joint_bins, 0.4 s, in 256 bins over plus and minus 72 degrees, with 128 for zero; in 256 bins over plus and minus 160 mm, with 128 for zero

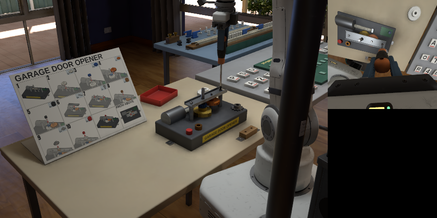R joints 15 8 102 0 70 130, 499 -117 291, 1 0 -100, 57 -82 1, 31. Torso joints 399. Base. Camera -491 636 645, 80 -41 -44, -47 -88 -3

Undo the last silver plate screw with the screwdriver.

128 128 128 128 128 44 50 128 128 128 128
